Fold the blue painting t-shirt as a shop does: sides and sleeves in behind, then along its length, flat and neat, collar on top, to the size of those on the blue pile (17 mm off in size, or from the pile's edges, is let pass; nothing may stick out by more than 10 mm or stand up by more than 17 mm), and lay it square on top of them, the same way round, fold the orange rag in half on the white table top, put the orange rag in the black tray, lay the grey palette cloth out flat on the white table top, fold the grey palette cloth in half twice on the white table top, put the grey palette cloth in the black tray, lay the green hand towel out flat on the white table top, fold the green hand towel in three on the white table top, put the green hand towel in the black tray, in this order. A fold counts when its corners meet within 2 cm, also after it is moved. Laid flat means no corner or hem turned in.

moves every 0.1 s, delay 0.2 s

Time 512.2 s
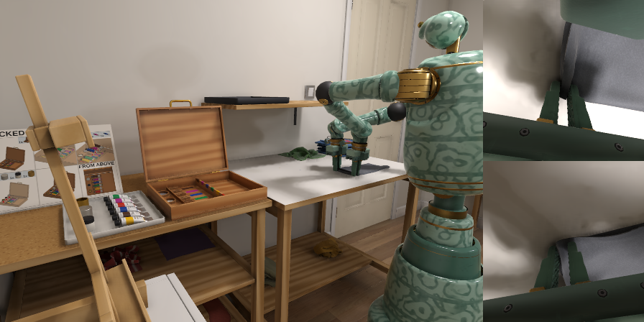C513 R623594611505600495585498553014e690520611 L638593590498600507585498552012e589497556

R502502501500500500496 L500501500499499500497
R503502502500500500497
L500500500500500501500
R502501501499501500497
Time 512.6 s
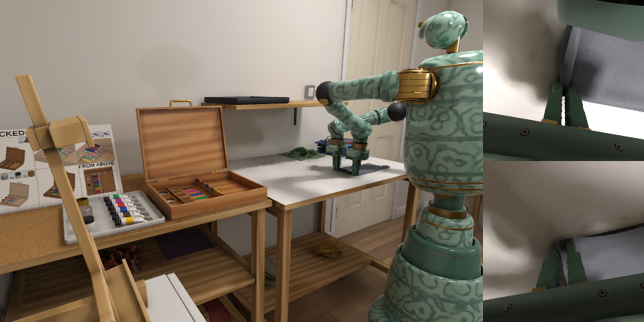C513 R622594611504600495585499553011e690520611 L638593590498600506585498553006e589497556

L501500500499500501497
R502501501500500500500 L501500500499500501500
R502501501500500500497
R502501501500500500500 L500500500500500500504
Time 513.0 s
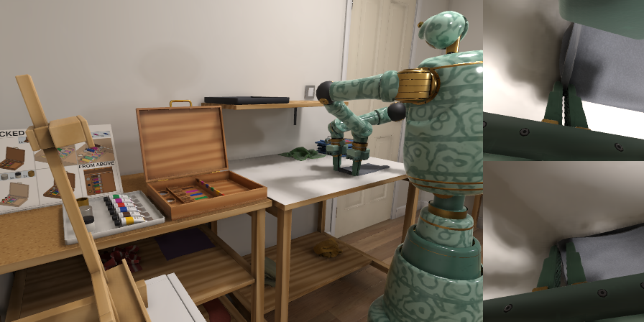C513 R623593611504600494585500553010e690520612 L638593590497600506585500553005e589496557

hold
R502502500500500500497
hold
hold
